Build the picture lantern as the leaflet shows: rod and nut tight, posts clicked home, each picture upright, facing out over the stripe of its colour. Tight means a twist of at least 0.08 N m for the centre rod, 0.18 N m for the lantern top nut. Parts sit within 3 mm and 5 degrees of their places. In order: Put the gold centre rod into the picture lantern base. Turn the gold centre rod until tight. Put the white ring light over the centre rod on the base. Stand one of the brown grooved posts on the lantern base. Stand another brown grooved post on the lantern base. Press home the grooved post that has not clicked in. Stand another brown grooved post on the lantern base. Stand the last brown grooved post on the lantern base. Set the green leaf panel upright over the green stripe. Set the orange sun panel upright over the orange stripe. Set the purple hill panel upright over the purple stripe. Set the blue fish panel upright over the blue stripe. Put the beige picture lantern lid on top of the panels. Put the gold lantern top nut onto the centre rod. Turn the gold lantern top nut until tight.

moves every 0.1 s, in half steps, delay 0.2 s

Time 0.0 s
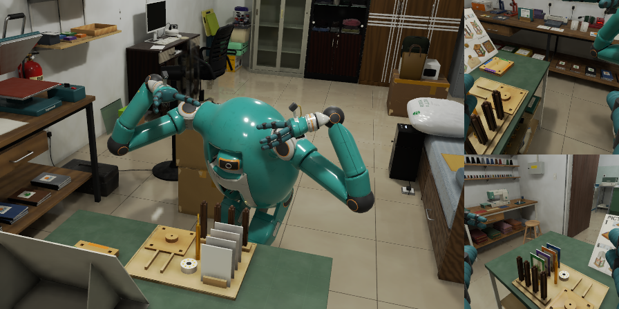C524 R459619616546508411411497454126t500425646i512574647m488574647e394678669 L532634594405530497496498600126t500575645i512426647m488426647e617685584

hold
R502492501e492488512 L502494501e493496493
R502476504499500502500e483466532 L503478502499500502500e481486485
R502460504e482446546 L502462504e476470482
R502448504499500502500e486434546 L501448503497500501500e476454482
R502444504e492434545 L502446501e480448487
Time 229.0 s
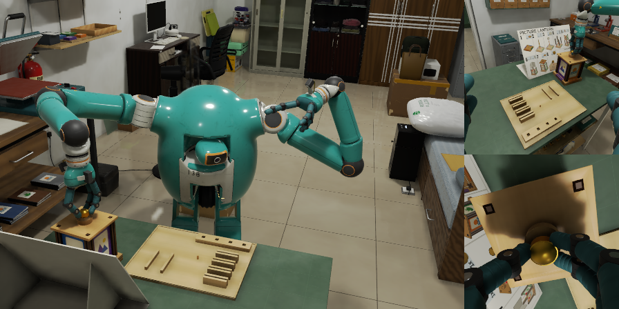C524 R402671526500600499564501577018t500482645i512516646m488518646e363611590 L549616583427530439436498576126t500575645i512426647m488426647e615669620

R499504502500616500500
R500504500501616498500
R502504501501616498500e504492498
R502504501501608498500t500509496i500494498m500492497
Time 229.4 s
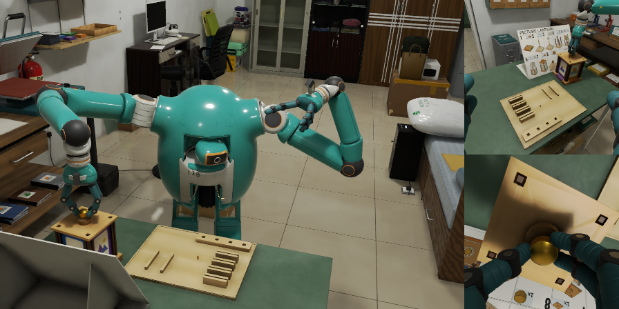C524 R402671527499600499600501500018t500482645i512516646m488518646e363609591 L549616583427530439436498576126t500575645i512426647m488426647e615669620

R500504500500568500500t500503499i500498499m500497499
R500504500500524500500t500499500i500501500m500501500
Rt500498500i500502500m500502500
Rt500498500i500503500m500503500
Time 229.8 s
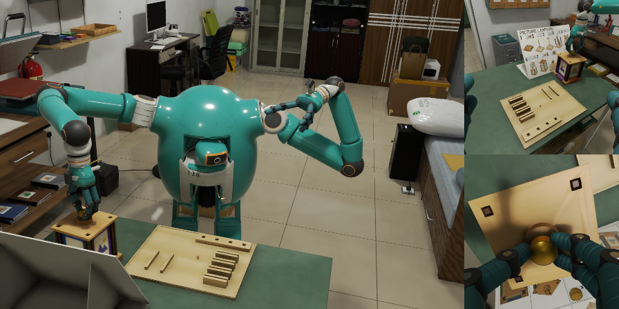C524 R402671527498600499580501441019t500481645i512516646m488519646e364608590 L549616583427530439436498576126t500575645i512426647m488426647e615669620

hold
R500500500500492500500t500499500m500501500
R498500499500450500500t500499500i500502500
R498500499500406500500t500499500
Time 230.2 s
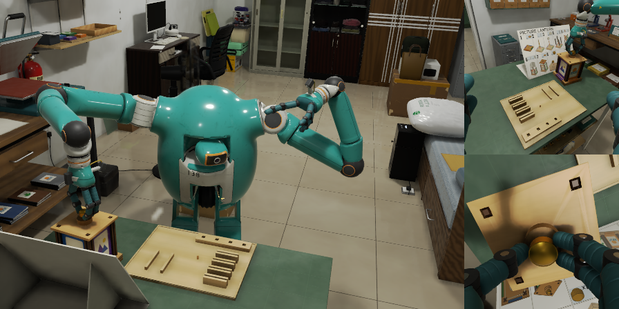C524 R402671527499600500581501441024t500479645i512519646m488521646e364608590 L548616583427530439436498576126t500575645i512426647m488426647e615669620

R498498499500388500500t500499500e499500502
R498498499499384502500
R499498497499384502500
R499502497501384503500
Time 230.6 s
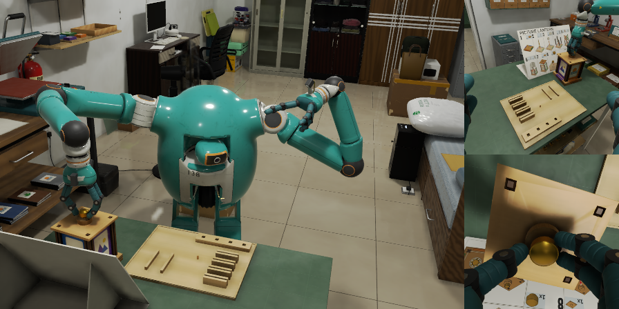C524 R402671526500600499600500506026t500478645i512521646m488522646e363609591 L548615583427529439436498576126t500575645i512426647m488426647e615669620

R499498497499384502500
R501500498499384502500
R501500498499384502500e501498498
R503500499502384501500
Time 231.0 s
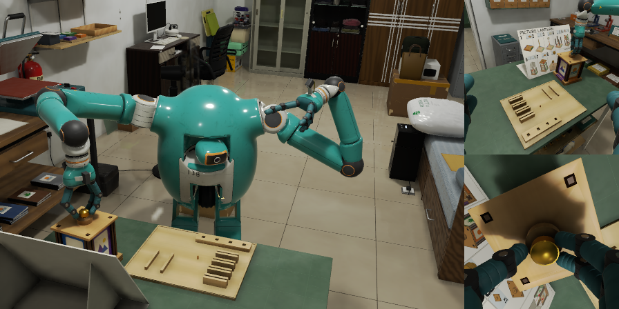C524 R402671526500600499559501581026t500478645i512521646m488522646e363611590 L548616583427530439436498576126t500575645i512426647m488426647e615669620

R503498499500384500500
R503496499499384502500
R503498499499382502500
R503500499499384502500
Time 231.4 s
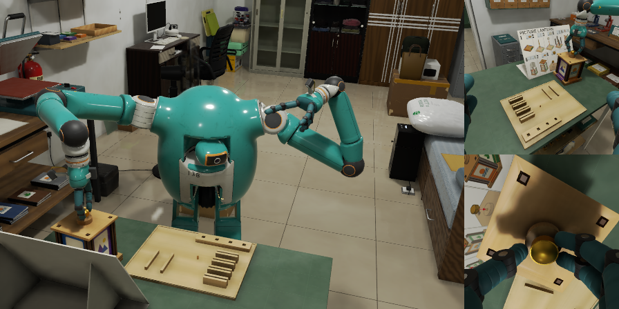C524 R402671526501600500475501597026t500478645i512521646m488522646e363611590 L549615583427530439436498576126t500575645i512426647m488426647e615669620

R502500501499384502500e500500500
R502500504499384502500
R503500502499384502500
R501502503501384503500
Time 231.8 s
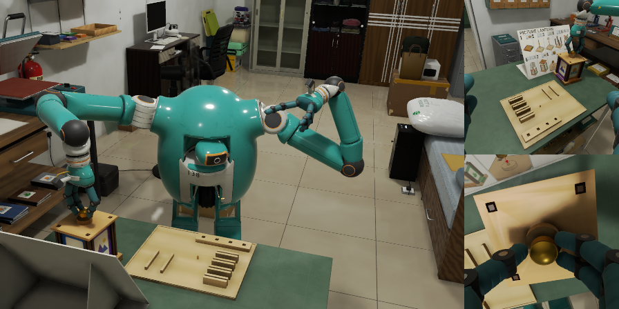C524 R403670526500600500409500541026t500478645i512521646m488522646e363613589 L548615583427529439436498576126t500575645i512426647m488426647e615669620

R499498502499384502500
R499498502500384500500e499500502
R498498503500384500500
R499498502499382502500
